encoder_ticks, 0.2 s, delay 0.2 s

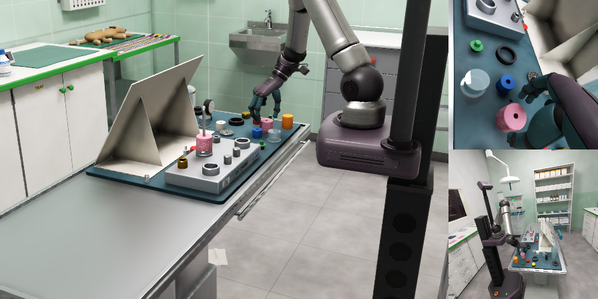R joints 26 37 -30 109 63 66 -141, 389 -218 67, 0 0 -100, 68 74 0, 56, tips 15 12 125, 24 82 126, 6 83 126, -10 40 66, -21 40 59. Torso joints 740. Base. Camera -77 1448 635, 32 -87 -37, -94 -35 0
2340,2474,1703,3287,2762,2800,439,56,15,12,125,24,82,126,6,83,126,-10,40,66,-21,40,59,740,0,0,2048

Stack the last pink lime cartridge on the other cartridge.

2351,2501,1716,3290,2783,2785,410,56,15,12,125,24,82,126,6,83,125,-10,40,65,-21,40,59,740,0,0,2048
